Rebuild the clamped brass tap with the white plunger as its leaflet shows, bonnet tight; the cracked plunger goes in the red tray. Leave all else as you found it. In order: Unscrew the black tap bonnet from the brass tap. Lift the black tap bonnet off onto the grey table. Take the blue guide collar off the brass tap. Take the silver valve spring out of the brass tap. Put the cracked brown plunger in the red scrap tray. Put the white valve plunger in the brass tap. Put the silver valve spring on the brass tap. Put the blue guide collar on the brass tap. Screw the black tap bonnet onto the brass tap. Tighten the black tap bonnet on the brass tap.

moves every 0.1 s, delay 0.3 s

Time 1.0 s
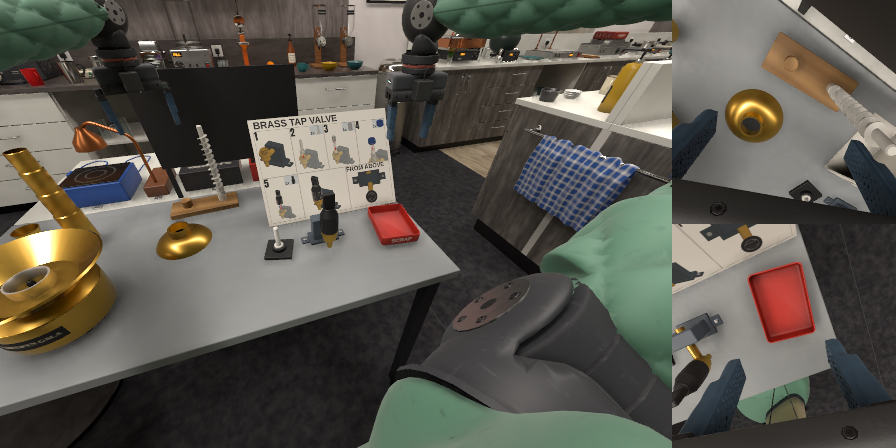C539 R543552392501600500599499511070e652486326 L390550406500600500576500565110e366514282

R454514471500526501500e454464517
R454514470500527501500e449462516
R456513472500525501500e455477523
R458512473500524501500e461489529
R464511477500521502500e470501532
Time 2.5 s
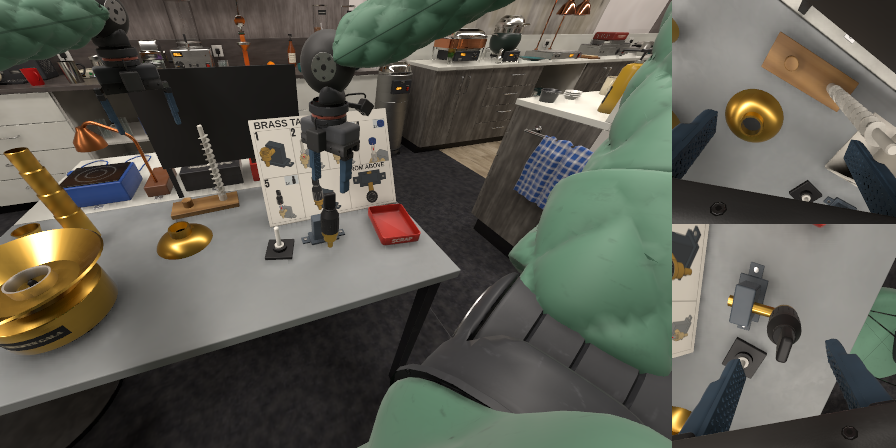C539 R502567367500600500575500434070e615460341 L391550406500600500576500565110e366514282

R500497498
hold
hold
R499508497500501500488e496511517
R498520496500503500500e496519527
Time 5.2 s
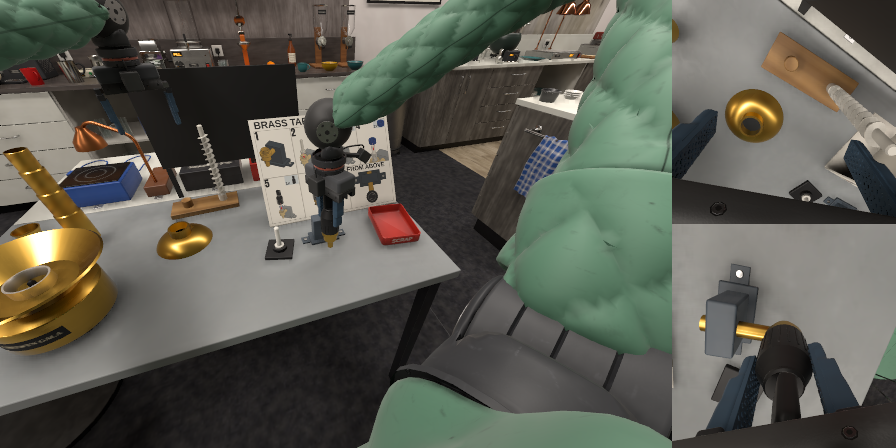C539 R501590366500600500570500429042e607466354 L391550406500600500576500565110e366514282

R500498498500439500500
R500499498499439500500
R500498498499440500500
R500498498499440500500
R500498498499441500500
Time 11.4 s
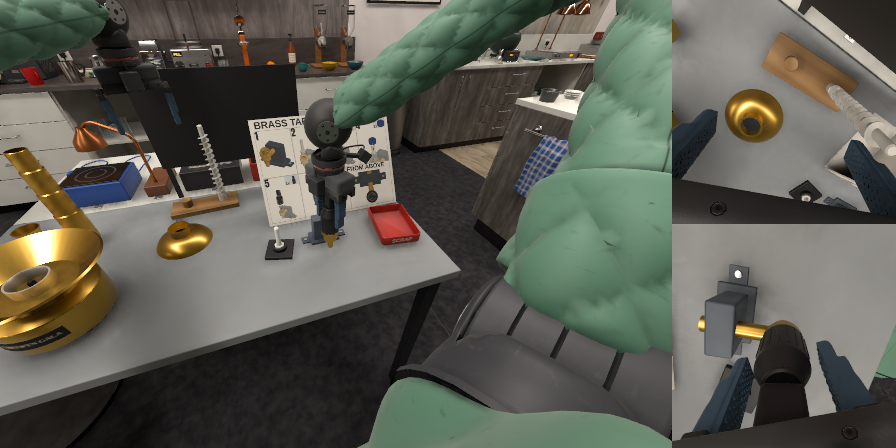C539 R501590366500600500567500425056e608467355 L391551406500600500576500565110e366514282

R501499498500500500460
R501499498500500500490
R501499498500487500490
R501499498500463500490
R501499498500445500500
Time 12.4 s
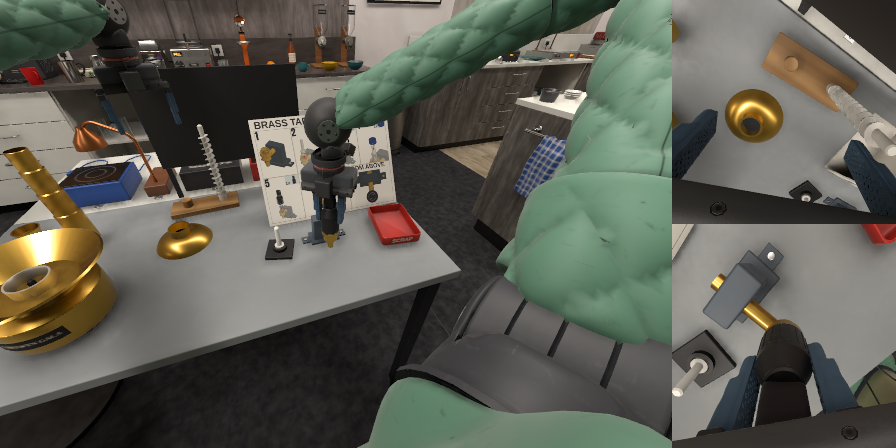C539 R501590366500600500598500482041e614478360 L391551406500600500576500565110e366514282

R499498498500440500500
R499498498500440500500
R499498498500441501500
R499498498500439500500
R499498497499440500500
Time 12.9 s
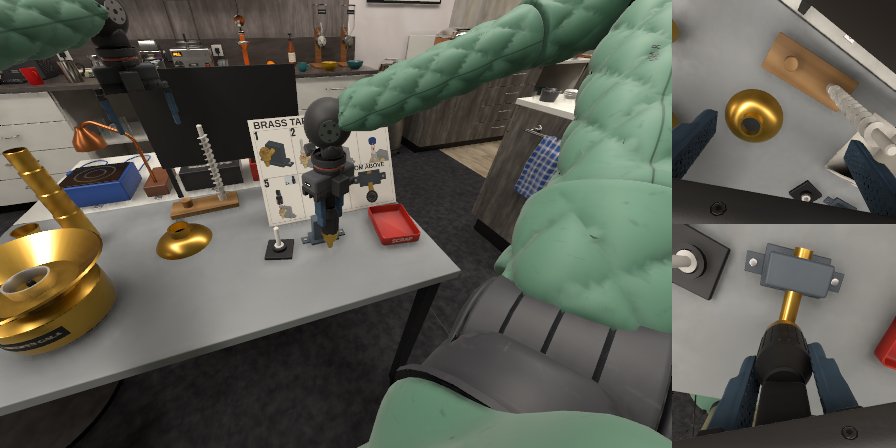C539 R501590366500600500563499578041e619491366 L390551405500600500576500565110e366514282

R499498497499442500500e502520510
R499498497499443500500
R499498497499443500500
R499499496499441500500
R499498496499442500500
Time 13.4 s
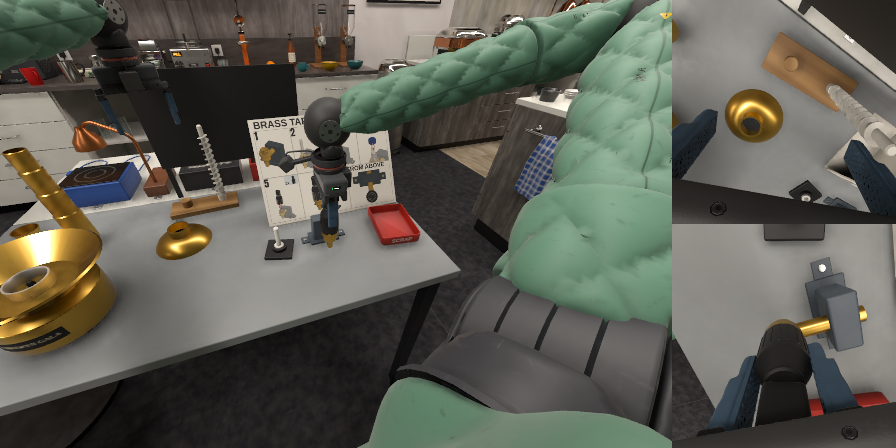C539 R501590366500600501463499593041e622501369 L390551405500600500576500565110e366514282

R499498496499444500500e498512507
R499498496499442500500e498512507
R500498496499443500500e497510506
R500498496499442499500e497509506
R500498496499443499500
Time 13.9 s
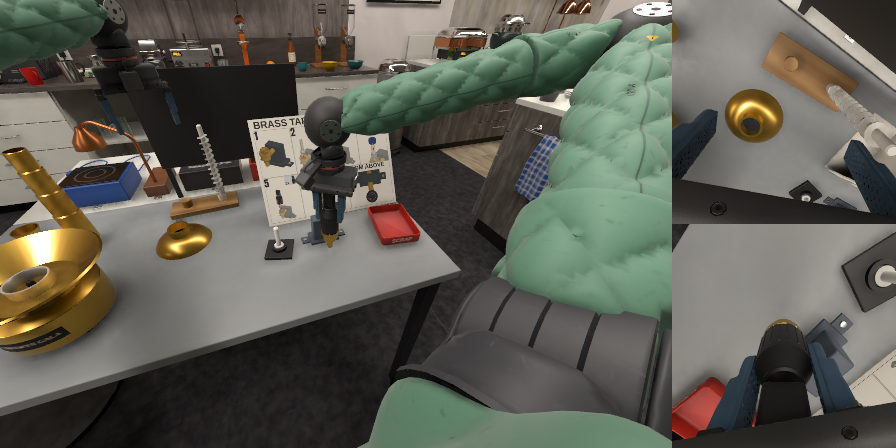C539 R501590366500600501402499517041e624507371 L390551405500600500576500565110e366514282

R500498496500447499515
R500499496500465499500
hold
hold
R500498500499504500500
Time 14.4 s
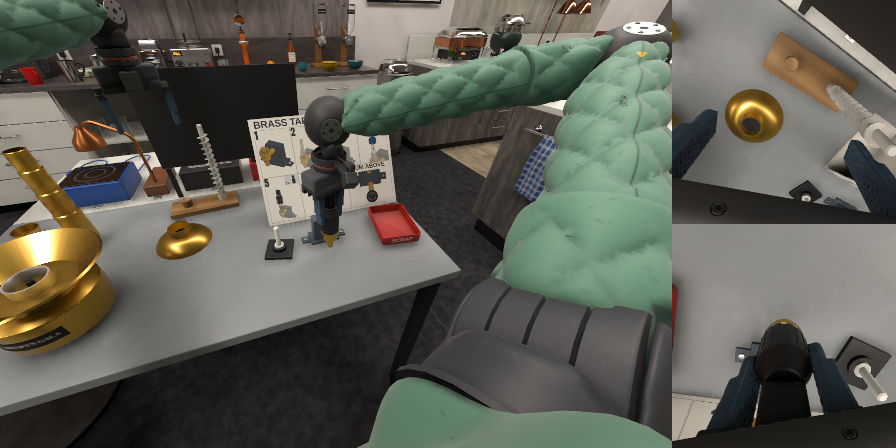C539 R501589366499600500432500427045e625512372 L390550405500600500576500565110e366514282

R500498499500523500500
R500498499500543500500e496495501
R500498498500555500500
R500498499500557500500
R500498499500557500500e494491500
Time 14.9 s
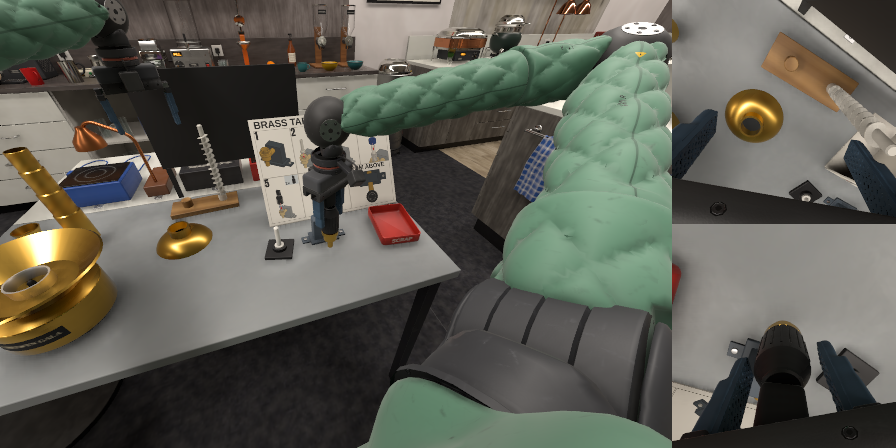C539 R501589366500600500433500426056e625511373 L390551406500600500576500565110e366514282

R500499499500558500500
R500499499500557500500
R501498498500557499500e493487499
R500498498500557499500
R500498499501557500500
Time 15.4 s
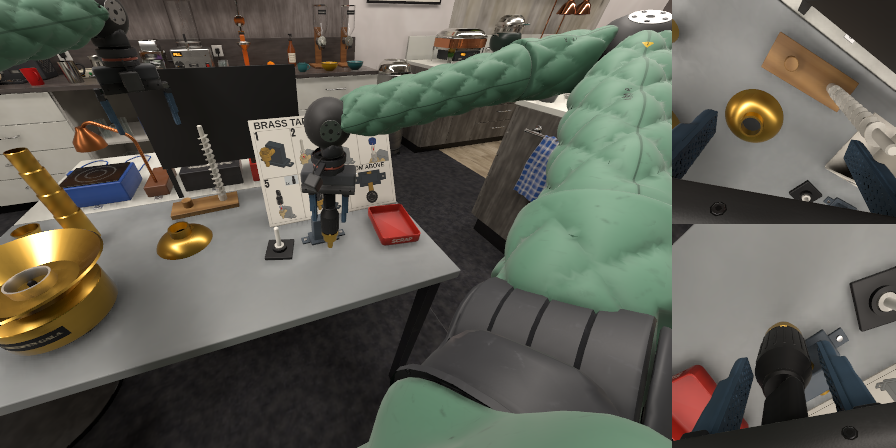C539 R501590366499600500401500516056e624508371 L390551406500600500576500565110e366514282

R500498499501557500500e493487498
R500498498500558500500
R500499499500559500500
R500498499500561500500
R500498499500560500500e490483497
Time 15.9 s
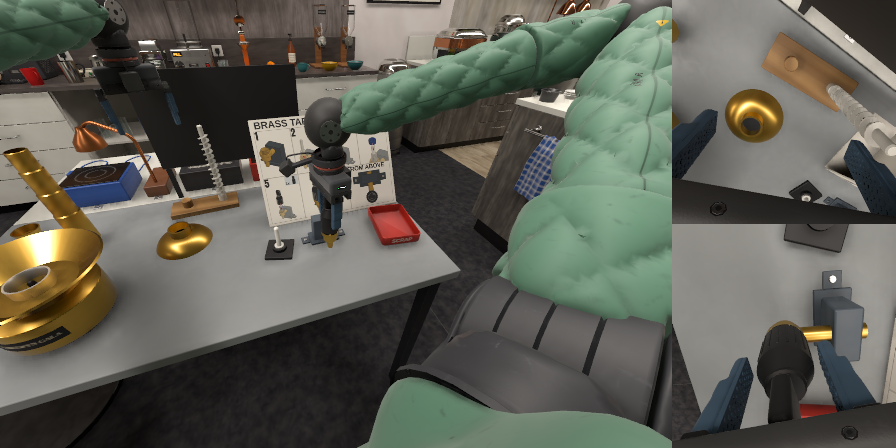C539 R501590366500600500463500593056e623501369 L390551406500600500576500565110e366514282

R500498498500559500500
R500499499500559500500
R500498499500560500500
R500498499500560500500
R500498498500560500500
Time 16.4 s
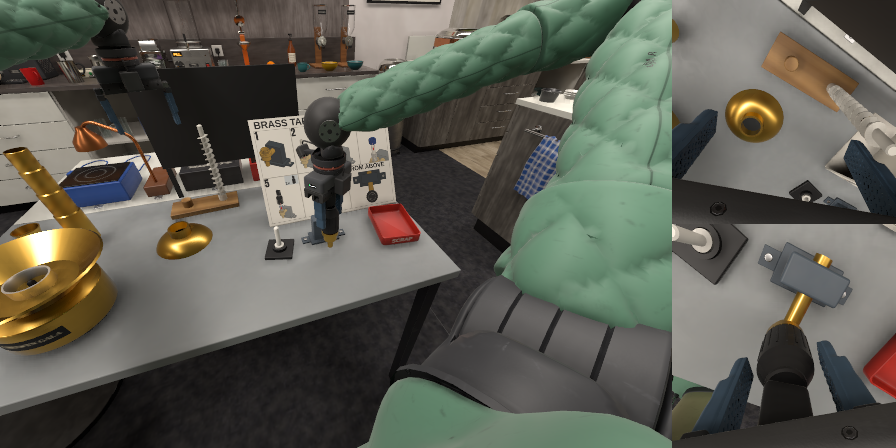C539 R501590366500600500563500578056e620492366 L390550406500600500576500565110e366514282

R500498498500560500500e483475493
R500498499500561500500
R500498499500561500500
R500499499500549500500
R500498498501526500500
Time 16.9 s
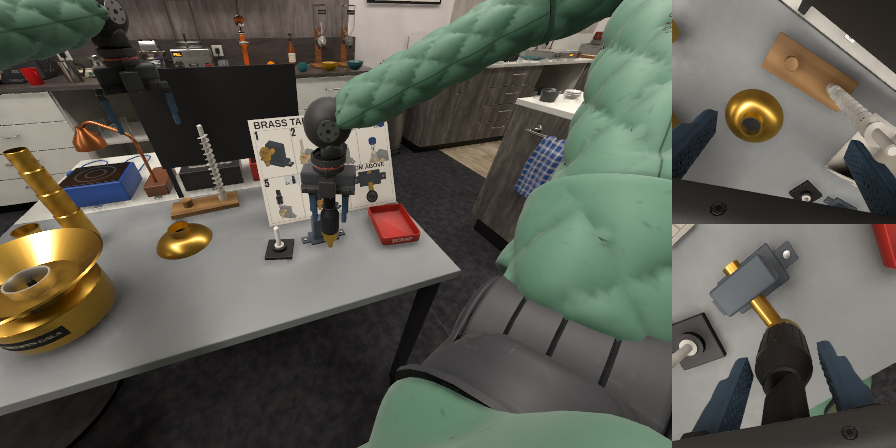C539 R501590366500600500598500482056e614478360 L390550406500600500576500565110e366514282

hold
hold
hold
hold
R500498499500500500460
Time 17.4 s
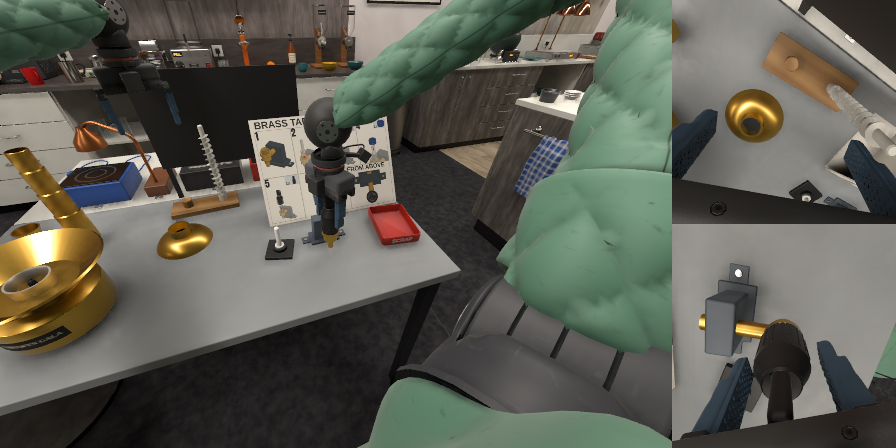C539 R501590366500600500567500426056e608468355 L391551406500600500576500565110e366514282

R500498499500500500460
R500498499500500500460
R500499499500500500460
R500499498500500500490
R500499498500500500490
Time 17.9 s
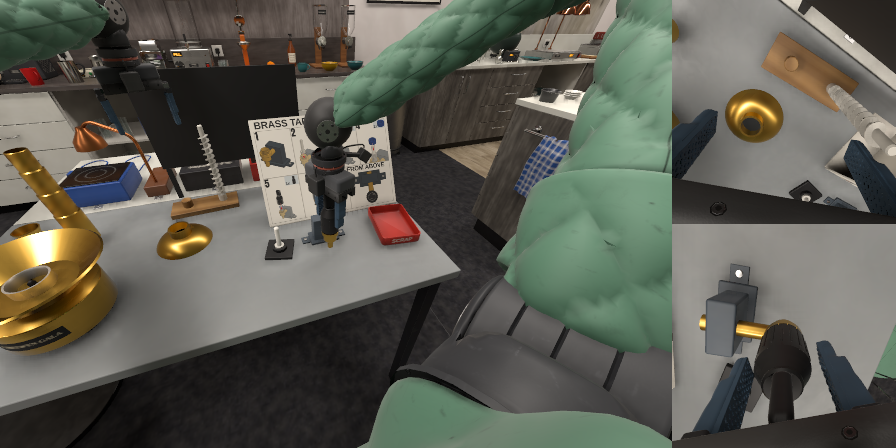C539 R501590366500600500567500426046e608468355 L391551406500600500576500565110e366514282

R500499498500496500490
R500499498500475500500
R500499498500453500500
R500498498500441500500
R500498498500439500500
R500498498500439500500
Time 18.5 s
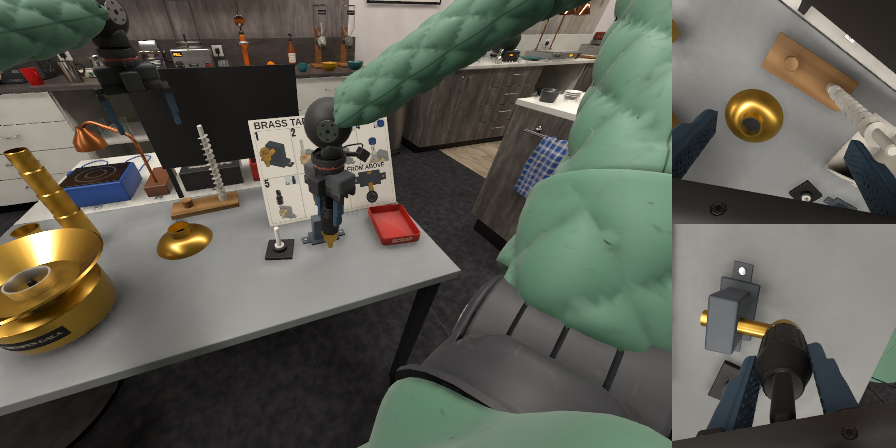C539 R501590366500600500576500436041e610470356 L391551406500600500576500565110e366514282

R500498498500440500500
R500498498500441500500
R499498498500440500500
R499498498500440500500
R499498498500440500500
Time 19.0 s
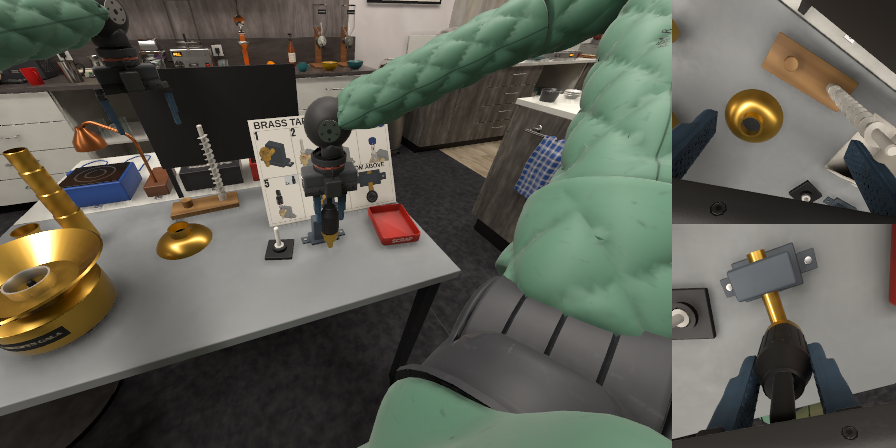C539 R501590366500600500594500535041e618486363 L390551406500600500576500565110e366514282

R499498498500440500500e502522511
R499498498500441500500
R499498498500441500500
R499498498500441500500
R499498497500442500500
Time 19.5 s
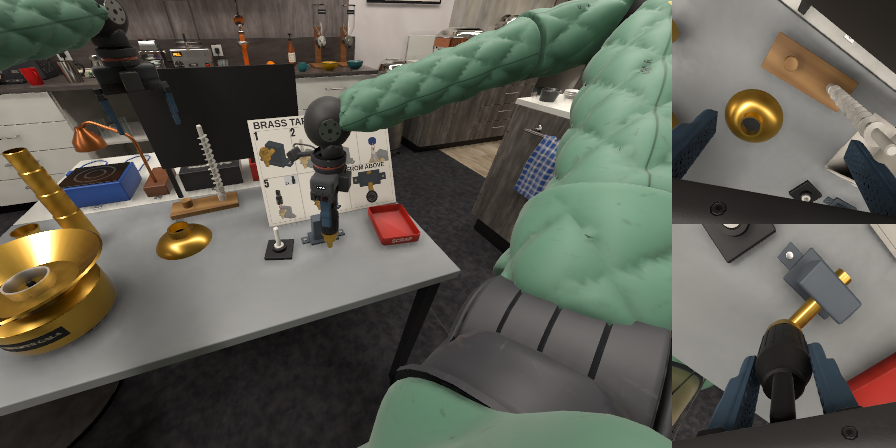C539 R501589366500600500514500599041e622497368 L390551405500600500576500565110e366514282

R499498497500442500500e499514508
R499498497500442500500
R499498497500444500500
R499498497500442500500
R499498497500442500500e498512507
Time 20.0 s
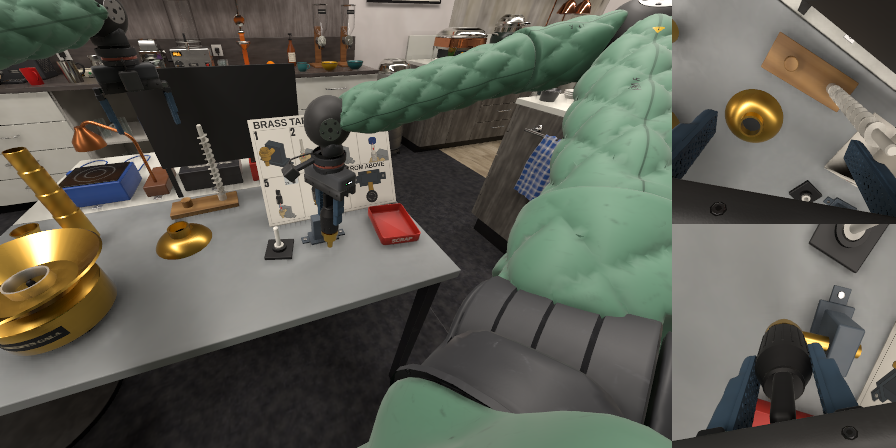C539 R501589366500600500422500562041e623504370 L390550405500600500576500565110e366514282

R500498497500443500500
R500498497500443500500
R500498497500442500500
R500498497500455500515
R500499497500476500500
